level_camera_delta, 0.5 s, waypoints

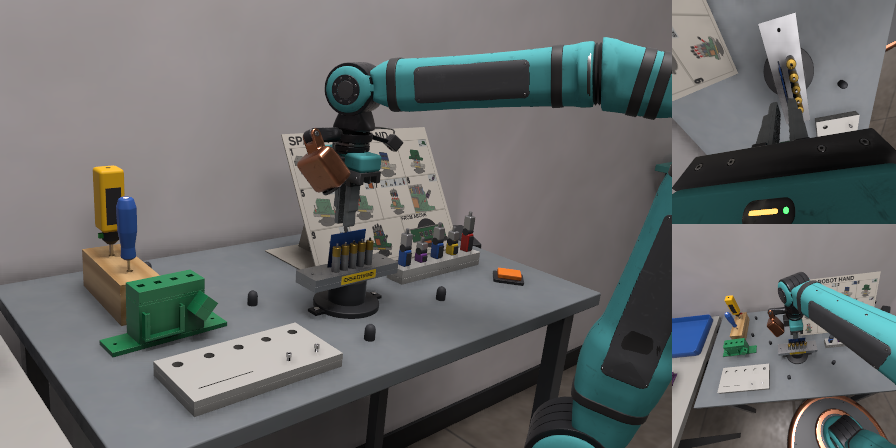R 38 312 1087, -1 100 0, 63 0 -78, 13. Camera 474, 2 29 96, 100 -7 0

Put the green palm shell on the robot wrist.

R402481440500498500540
